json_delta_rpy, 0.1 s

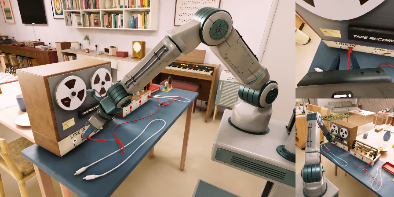R 608 424 880, 60 17 -78, 28 -96 0, 30. Base. Camera 138 806 1264, 45 -81 -38, -87 -49 3

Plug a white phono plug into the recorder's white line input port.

{"arm": {"position": {"x": -4.4, "y": 5.1, "z": 0.4}, "rotation": {"roll": 0.2, "pitch": -0.1, "yaw": 3.9}}}
